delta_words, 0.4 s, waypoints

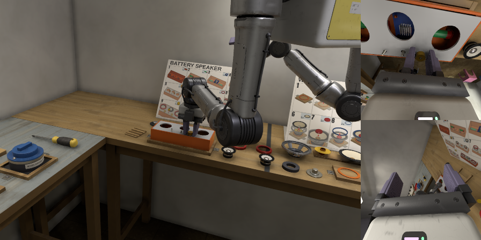R 236 157 1177, -87 21 44, 40 83 38, 94. L 72 443 1003, 0 100 0, 94 0 -35, 27. Base. Camera 519, 3 37 93, 100 -7 0

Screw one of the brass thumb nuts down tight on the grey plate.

R right 0 L tipaway 0 close 13 B500500500
